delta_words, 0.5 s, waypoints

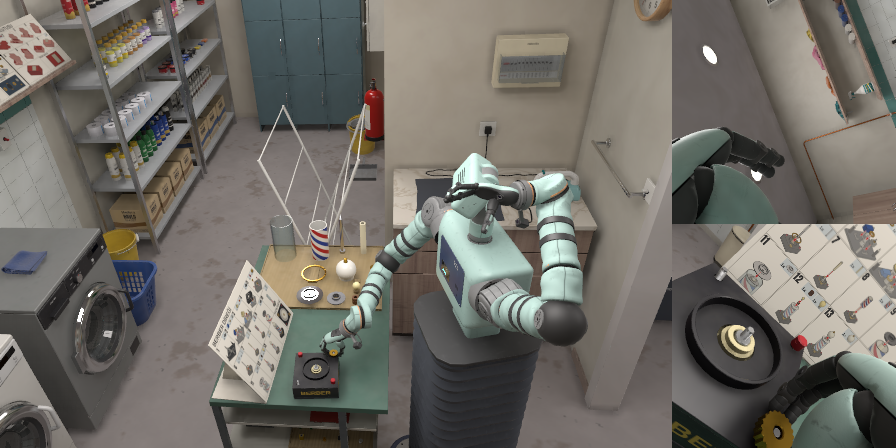R -87 1406 1243, -1 100 1, -98 -1 18, 31, tips 13 17 104, 20 61 105, 5 61 105. L 239 629 921, -71 21 -67, 68 44 -58, 81, tips 13 10 103, 18 -89 104, 3 -90 105. Base. Camera 2340, -3 57 82, 100 6 0

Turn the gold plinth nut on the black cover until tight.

R right 1 ccw 58 tipright 1 open 1t500500500i500501500m500500500 L left 1 tipaway 0t500500500i500500500 B500500500
